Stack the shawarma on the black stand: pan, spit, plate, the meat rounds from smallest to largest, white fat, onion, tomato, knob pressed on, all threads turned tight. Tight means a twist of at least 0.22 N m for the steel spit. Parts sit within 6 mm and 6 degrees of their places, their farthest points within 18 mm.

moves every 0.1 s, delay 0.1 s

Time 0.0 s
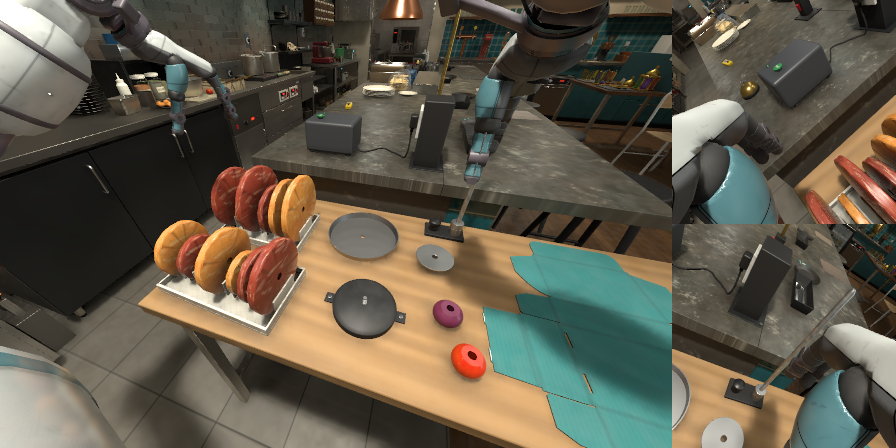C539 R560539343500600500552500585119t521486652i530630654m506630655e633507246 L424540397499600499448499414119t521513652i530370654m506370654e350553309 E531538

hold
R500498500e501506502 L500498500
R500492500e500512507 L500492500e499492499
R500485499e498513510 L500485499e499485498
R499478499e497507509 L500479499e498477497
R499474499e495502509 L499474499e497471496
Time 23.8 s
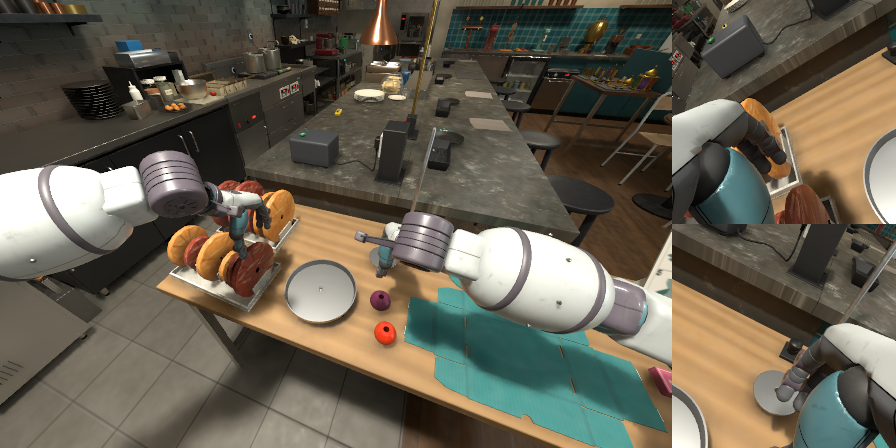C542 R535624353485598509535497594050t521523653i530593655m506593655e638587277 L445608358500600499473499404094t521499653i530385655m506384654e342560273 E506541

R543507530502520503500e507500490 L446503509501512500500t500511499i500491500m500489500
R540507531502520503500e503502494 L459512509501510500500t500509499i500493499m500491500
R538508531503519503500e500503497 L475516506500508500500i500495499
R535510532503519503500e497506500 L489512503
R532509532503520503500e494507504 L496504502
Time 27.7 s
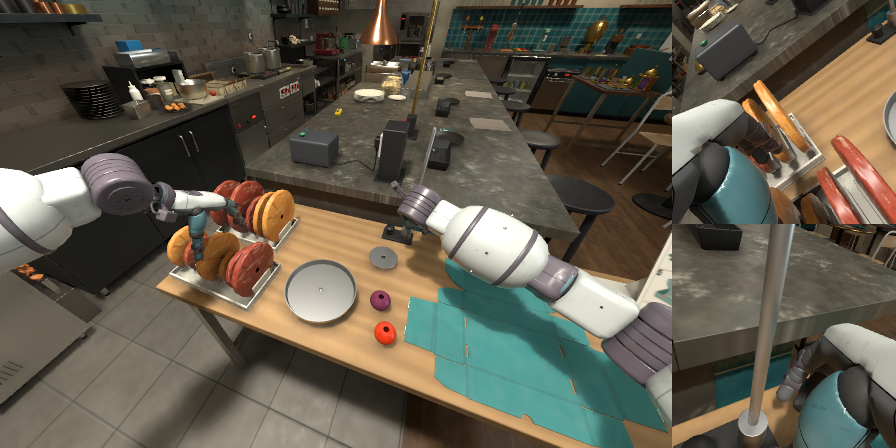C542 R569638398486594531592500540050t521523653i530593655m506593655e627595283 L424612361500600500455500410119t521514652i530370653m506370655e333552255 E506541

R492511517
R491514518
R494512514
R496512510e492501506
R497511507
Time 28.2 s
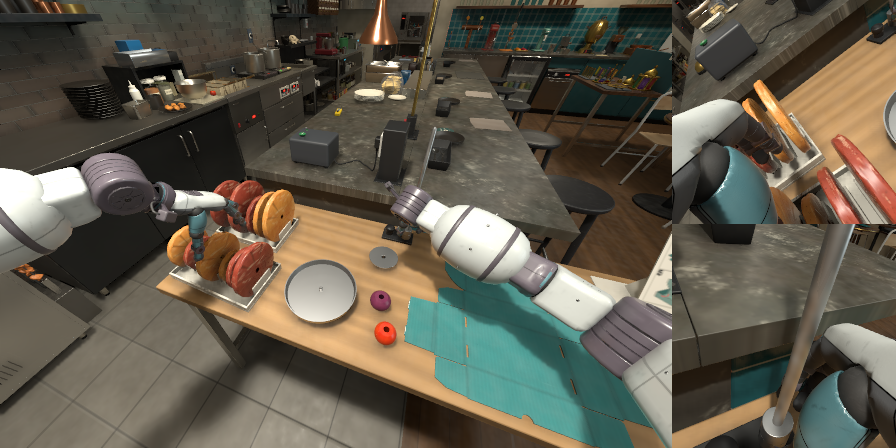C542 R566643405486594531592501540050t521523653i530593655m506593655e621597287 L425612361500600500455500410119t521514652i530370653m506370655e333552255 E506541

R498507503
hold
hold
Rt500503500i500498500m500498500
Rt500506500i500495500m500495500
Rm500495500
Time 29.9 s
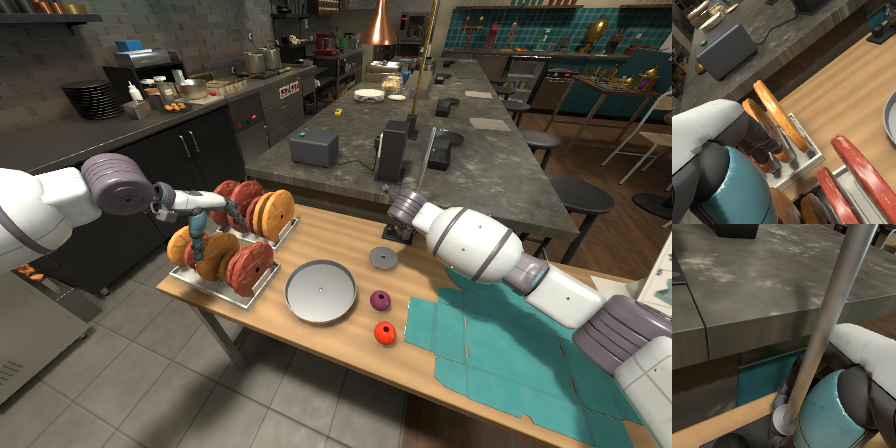C542 R565646406486594531592500540026t522533653i530579654m506581654e620598288 L424612361500600500455500410119t521514652i530370653m506370655e333552255 E506541

Rt502524493i500485495m500491497
hold
hold
hold
hold
R501499500
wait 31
R500489500
R499479499
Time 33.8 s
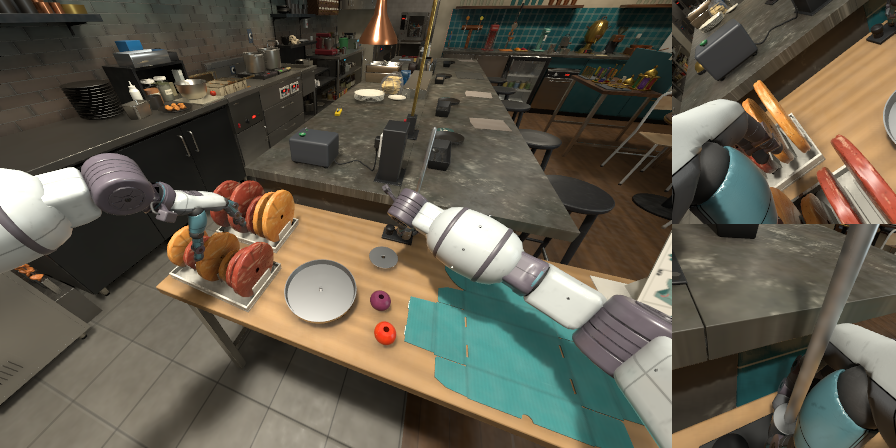C542 R566646406486594531592500540025t522534653i530578654m505581654e620598288 L424612361500600500455500411119t521514652i530370653m506370655e333552255 E506541

R496473495500497500500t502526492i499485495
R492475488500492500500t503529490i499482494m501489496e512490497
R485479483500487500500t504532489i499480493m501488496e516490493
R480485480500483500500t504533488i499479492m501487495e517492490
R477490479500481500500e516494488
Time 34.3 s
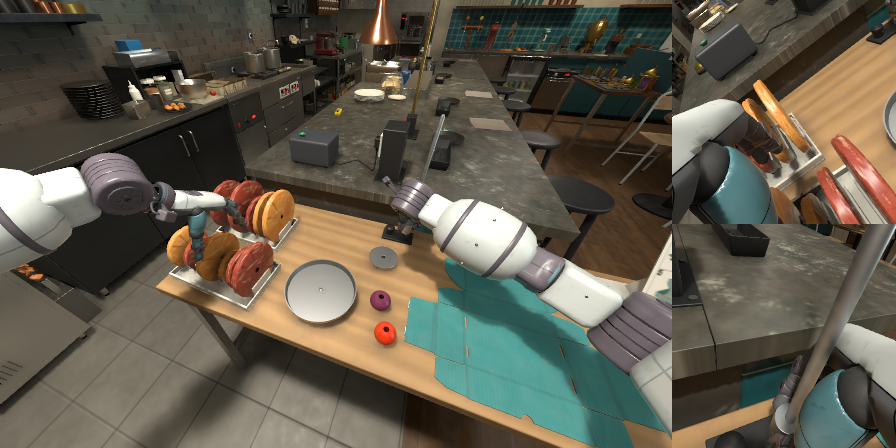C542 R561635401482594529586500552024t521535653i530579654m505581655e626593286 L424612361500600500455500411119t521514652i530370653m506370655e333552255 E506541

R477491481500480500500e515494489
R477490484500479500500e513494491
R477491486499479500500e511494493
R476490488500480501500e509493495
R476490489500480501500e508492497
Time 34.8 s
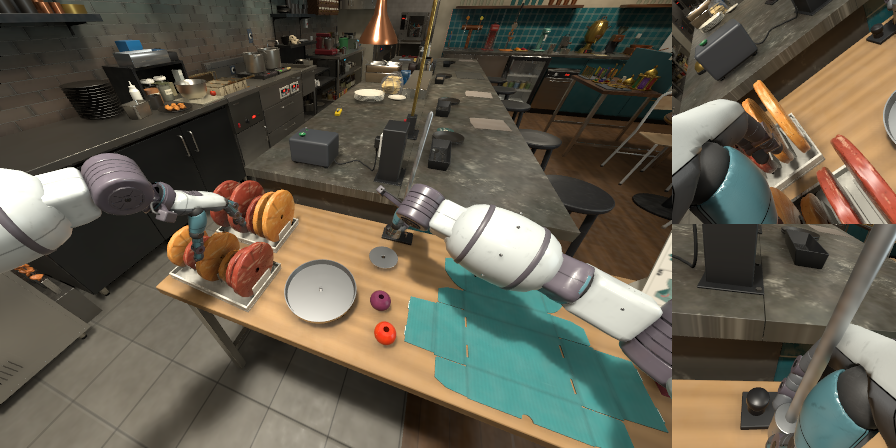C542 R550632393475594522564499576024t521536653i530578654m505581655e631591282 L424612361500600500455500411119t521514652i530370653m506370655e333552255 E506541

R476491490500480501500e506492499
R474491492500479501500
R474490493500479500500
R474491493500480500500
R473491492500480501500
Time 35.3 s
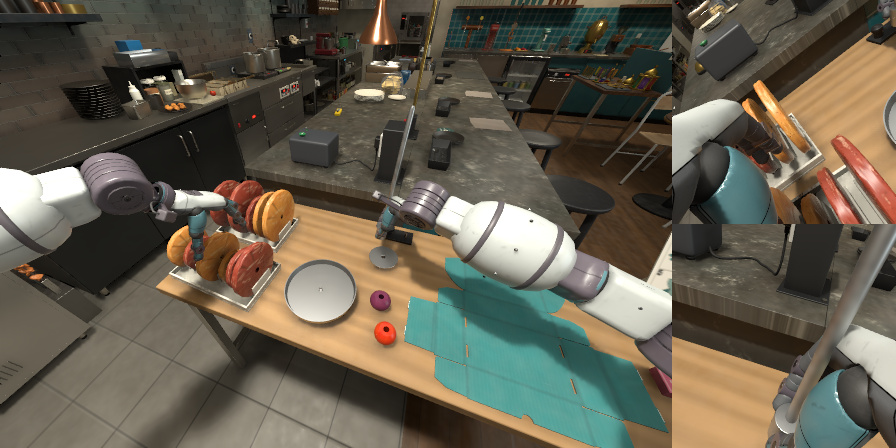C542 R535628387468594510530500596024t521536653i530578654m505581655e633587282 L424612361500600500455500410119t521514652i530370653m506370655e333552255 E506541

R471493492500480501500e498492507
R470493491500480501500
R470495489500479500500
R469497485500479500500
R469499483500480501500
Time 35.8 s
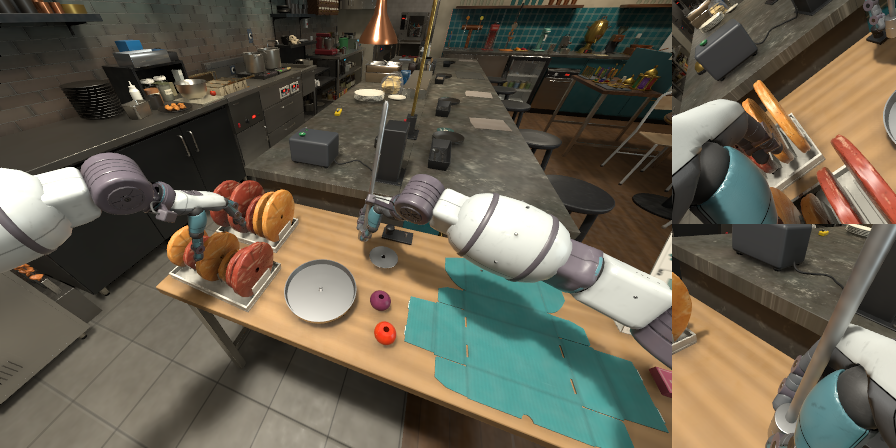C542 R520625381467594498493500600024t521536653i530578654m505581655e631585286 L424612361500600500455500410119t521514652i530370653m506370655e333552255 E506541

R469501479500480501500
R469504476500480501500e493498507
R469506473500480500500
R471508471500480500500
R474511470499480500500
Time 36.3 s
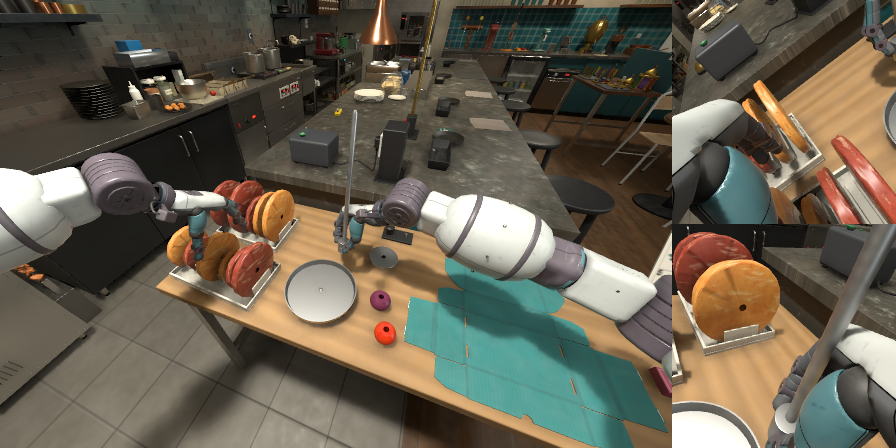C542 R505627370469594488462499592024t521536653i530578654m505581655e628585288 L424612361500600500455500410119t521514652i530370653m506370655e333552255 E506541

R477510472499480501500
R480510476499480501500
R484510480500480500500
R487508485500482500500e491500508
R490506490500484501500e491500508
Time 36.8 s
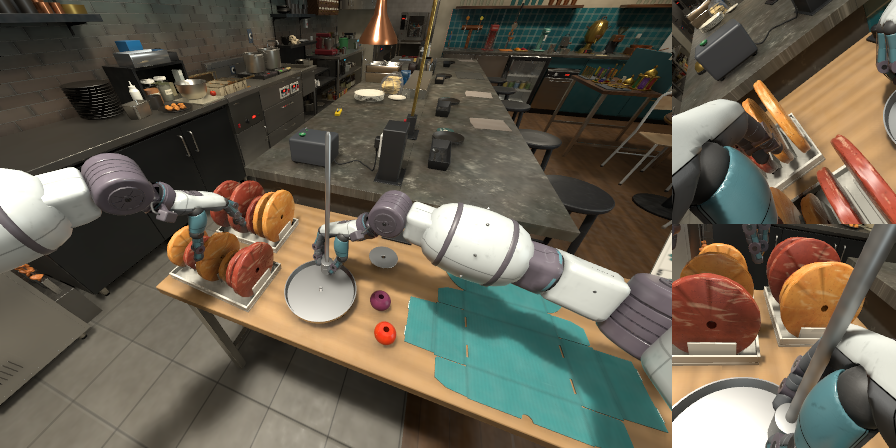C542 R493634356476594476429500571024t521536653i530578654m505581655e623587292 L424612361500600500455500410119t521514652i530370653m506370655e333552255 E506541

R494504494499488501500e493500506
R497502497499492500500
hold
R499499500
hold
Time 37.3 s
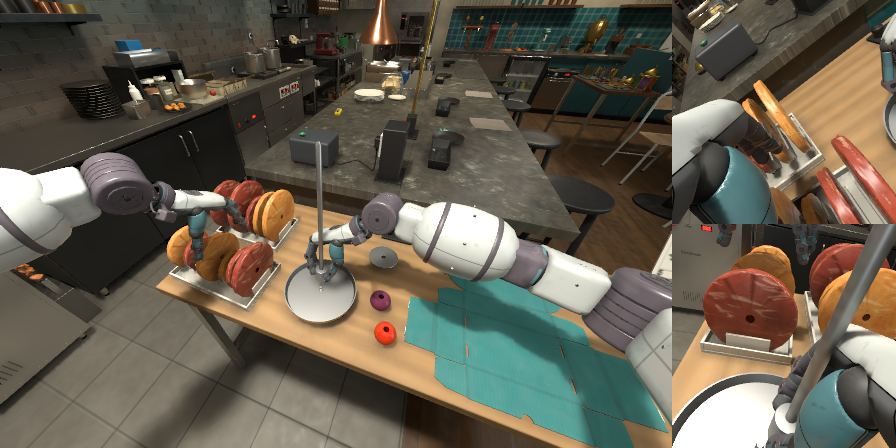C542 R491636353480594472419500558024t521536653i530578654m505581655e620587294 L424612361500600500455500410119t521514652i530370653m506370655e333552255 E506541

hold
hold
hold
Rt505532488m501486494
hold
hold
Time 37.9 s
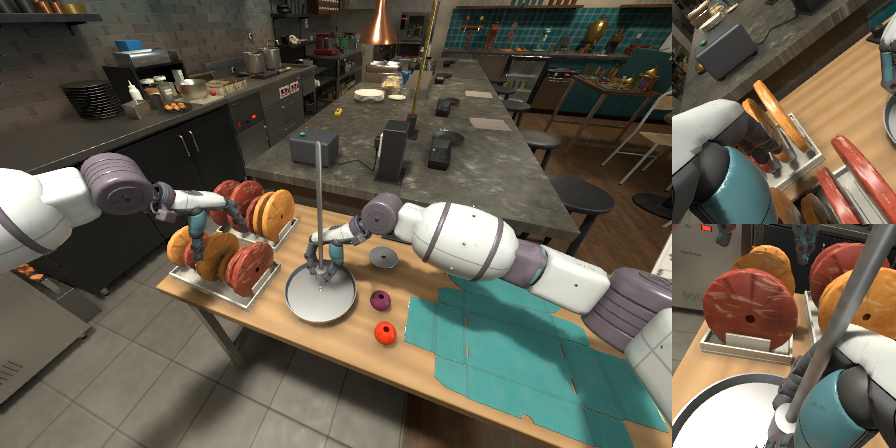C542 R491636353480594472419500559024t521536653i530578654m505581655e620587294 L424612361500600500455500410119t521514652i530370653m506370655e333552255 E506541

hold
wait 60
R500500494502500500500
R499501488503500499500
R499502485503500498500
R498501487503500499500
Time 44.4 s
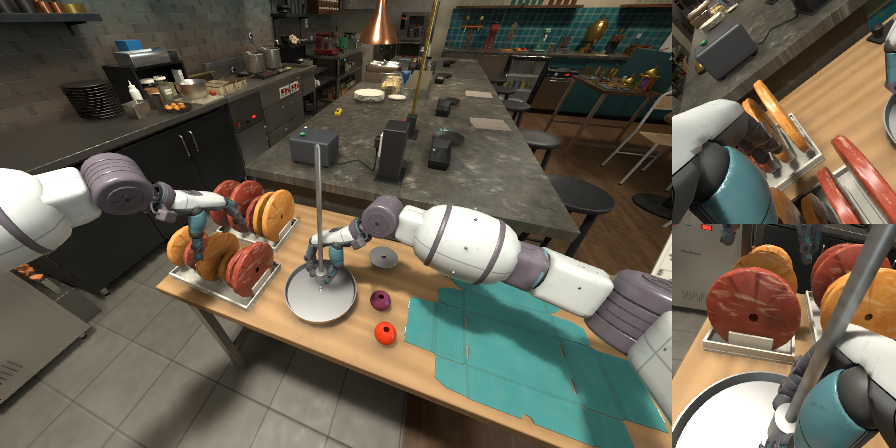C542 R490637350481595474419500559024t522536653i530579654m505581655e622588292 L424612361500600500455500411119t521514652i530370653m506370655e333552255 E506541

R499502491502499499500
R500502495
R500502498
R500503499
R500503499
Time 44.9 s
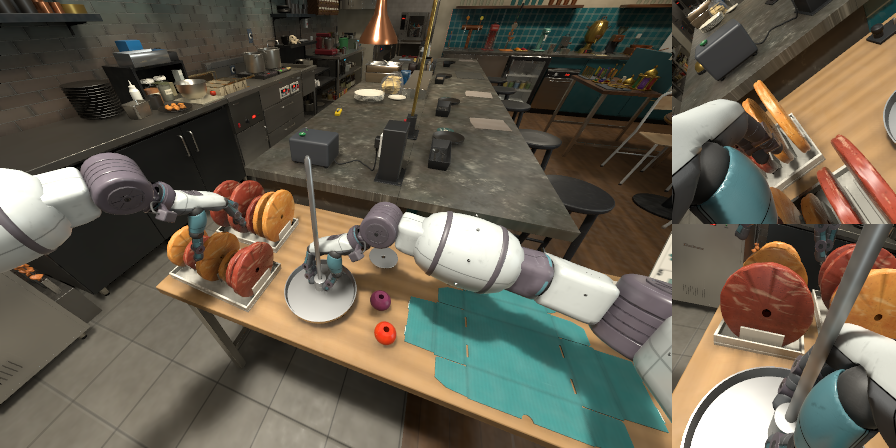C542 R490639347482596476419499558024t522536653i530579654m505581654e622588291 L424612361500600500455500410119t521514652i530370653m506370655e333552255 E506541

R500503500
R500504500
R500504500
hold
hold
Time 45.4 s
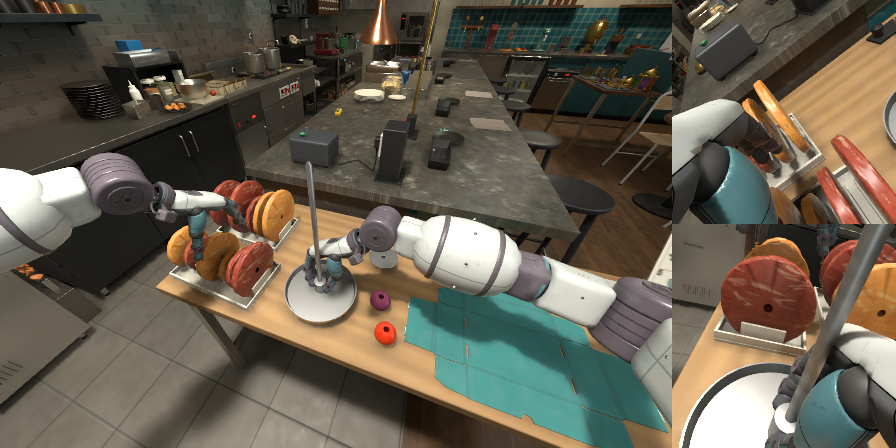C542 R490641347482596476419499558024t522536653i530579654m505581654e622590291 L424612361500600500455500410119t521514652i530370653m506370655e333552255 E506541

hold
hold
hold
hold
hold
hold
hold
hold
hold
hold
hold
hold
hold
hold
hold
hold
hold
hold
hold
hold
hold
hold
hold
hold
hold
Rt503532488m501485494
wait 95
R500499499500507500500t503530490i499480493
R500499499500515500500t503527491i499482494m501486494
R500499498500524499500t503526492i499483495m501487495
R500499498500530499500t503524493i499484495
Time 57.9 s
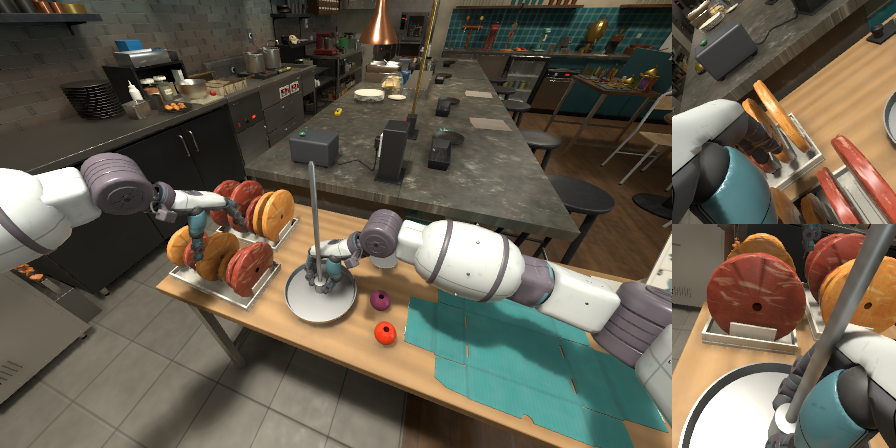C542 R490641347479595479428499569024t521535653i530579654m505581654e623591290 L424612361500600500455500411119t521514652i530370653m506370655e333552255 E506541

R500500498501534500500t503523493
R499500498501535500500i499485495m501488495e491527489
R499499498500536500500t503523493i499486495
R499499498500536500500t503522494
R498499498501536499500e471529500
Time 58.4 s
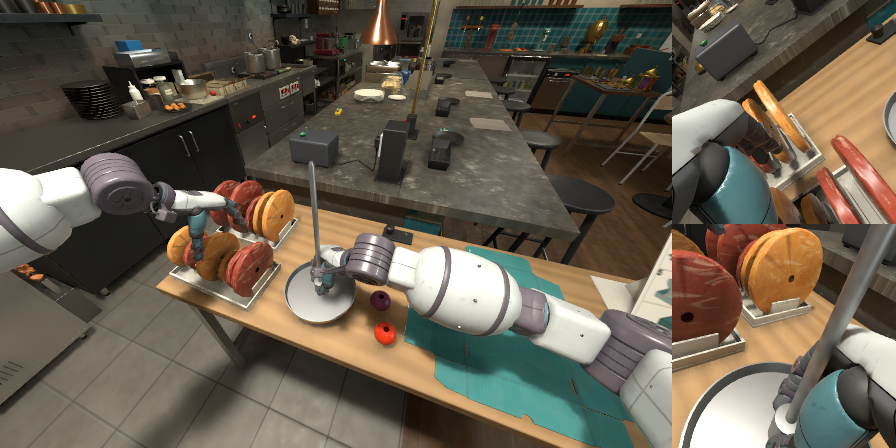C542 R489641347470595494480500598024t521535653i530579654m505581654e620602284 L424612361500600500455500410119t521514652i530370653m506370655e333552255 E506541

R498499499501535499500
R498499499500535499500e460525507
R497499499500536499500
R497499499500536499500e452523509 L500500500
R497499499500534499500
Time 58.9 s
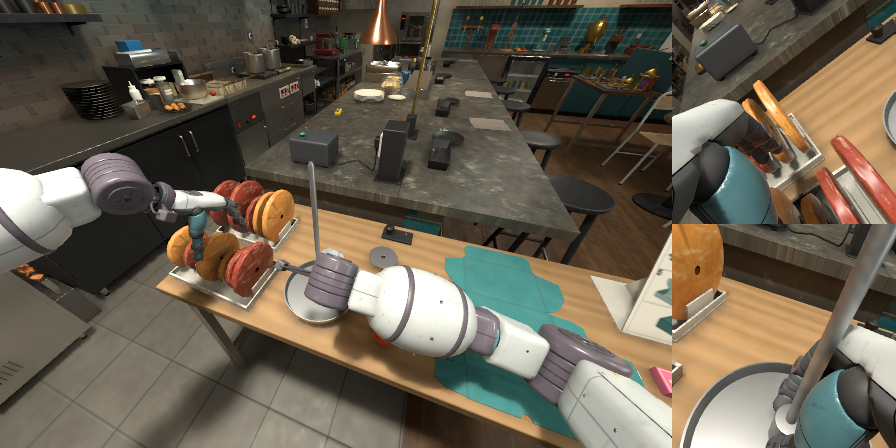C542 R489641348473595513542500591024t520535653i529578654m505581654e603617285 L424612361500600500455500410119t521514652i530370653m506370655e333552255 E506541

R497499500500528498500
R497499500500520498500t504522494i499487496
R497499500500511499500t505522494e482503504
hold
hold
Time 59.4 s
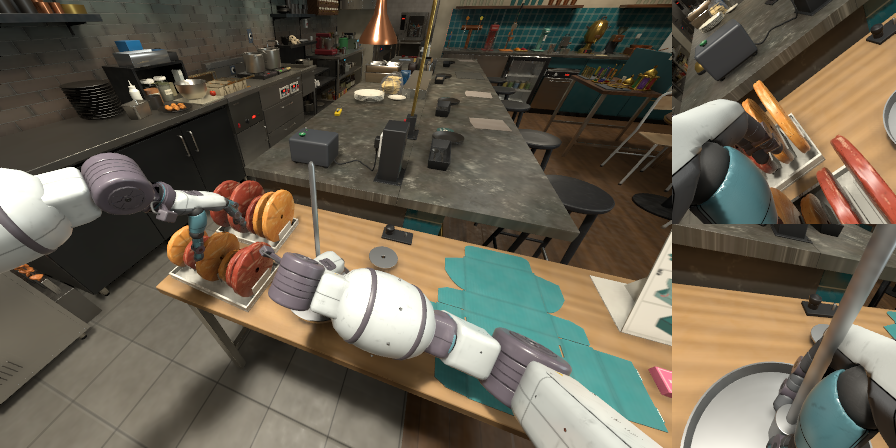C542 R489642348480596521572500569024t520535653i529578654m505581654e586624287 L424612361500600500455500410119t521514652i530370653m506370655e333552255 E506541

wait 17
R497501500t504516496i500491497m501492497
Rt501505499i500497499m500498499
Rt500499500i500501500m500501500
R498500501
Rt500499500
Rt500499500i500501500m500500499
Rt500497500i500503500m500503500
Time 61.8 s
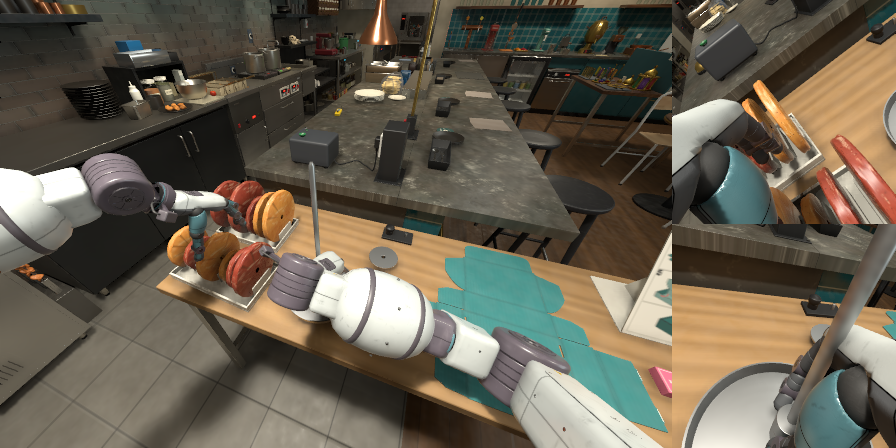C542 R489642348480595522572500569028t520533653i529580654m505583655e586624287 L425612361500600500455500410119t521514652i530370653m506370655e333552255 E506541

Rt500494500i500508500m500506500
R498500500500500499500t501496500i500506500m501505500
Rm501502500
Ri501501500
Rm500499500
R500500500500497499500
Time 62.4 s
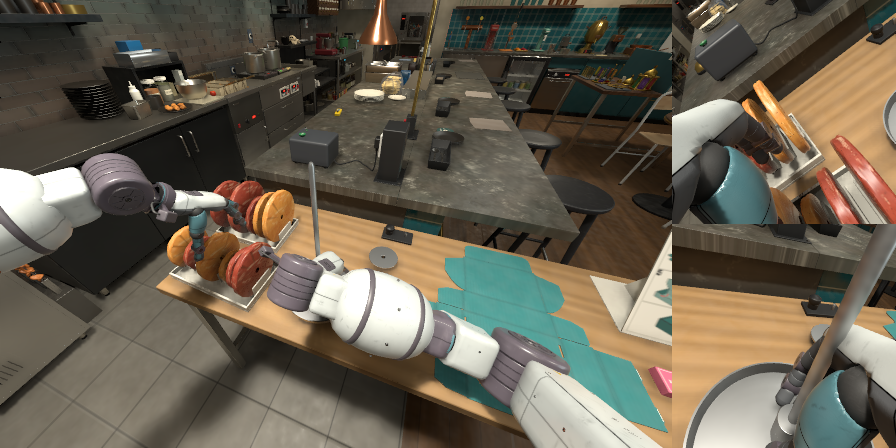C542 R489642348479595522572500569039t521528653i529587654m506589654e585624287 L424612361500600500455500410119t521514652i530370653m506370655e333552255 E506541

R502501500502488498500
R504503499504478498500e536487497
R504503499506469498500e551479494
R504502499507463500500e560474489
R503499501507459502500e562469485
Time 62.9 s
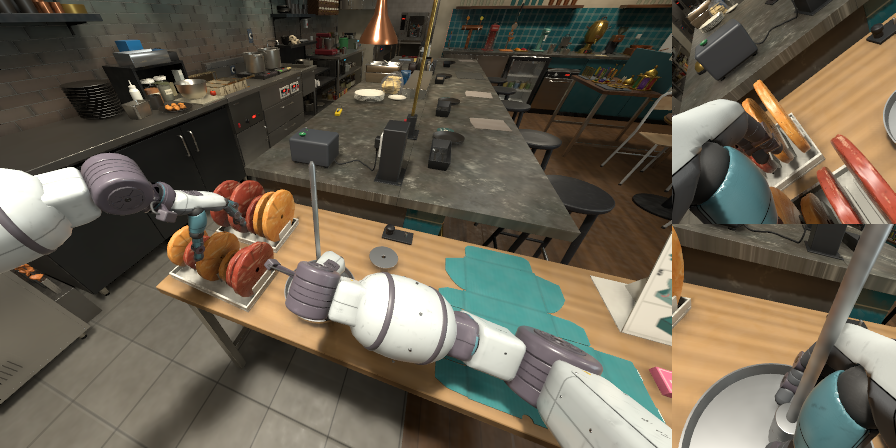C542 R490642348476595520550494586039t521528653i530588654m506588654e598619285 L425612361500600500455500411119t521514652i530370653m506370655e333552255 E506541

R503500500504458503500
R502500501502458504500e552461489
R502501502500459505500
R502499503499462505500
R502499503499465505500e522451512
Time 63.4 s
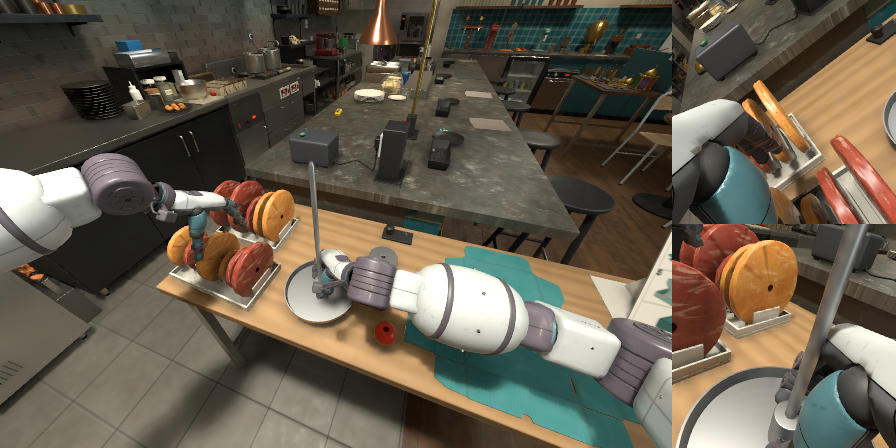C542 R490643347463593501473488596039t521528653i530588654m506588654e628597282 L424612361500600500455500410119t521514652i530370653m506370655e333552255 E506541

R501498503498469504500
R501498503498473503500
R500499503499476502500
R500500503499477501500
R500499503499477501500
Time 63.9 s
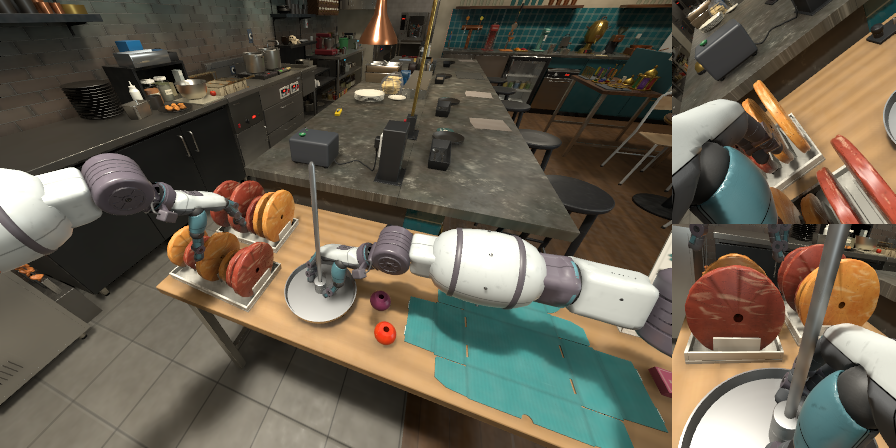C542 R490643347464591481431488571039t521528653i530588654m506588654e629576292 L425612361500600500455500410119t521514652i530370653m506370655e333552255 E506541

R499499503499476501500e484510510
R499500502499475500500e480530504
R497500501499471500500e471538506
R498499502499465500500
R497500501499460499500
